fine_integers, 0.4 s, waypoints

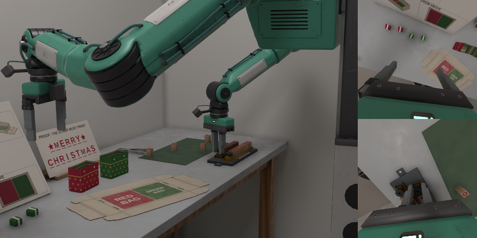R 357 -373 41, 0 0 -100, 87 -49 0, 22. L 593 303 234, 0 0 -100, 0 -100 0, 110. Base. Camera -117 1284 486, 35 -92 -19, -94 -35 -1
35702,-37295,4130,27048,15891,13,2218,59321,30323,23420,31416,0,-31,11000,0,0,0

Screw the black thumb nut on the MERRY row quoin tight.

35725,-37356,4179,27756,14648,64,3720,59315,30323,23414,31414,0,-15,11000,2,-4,3
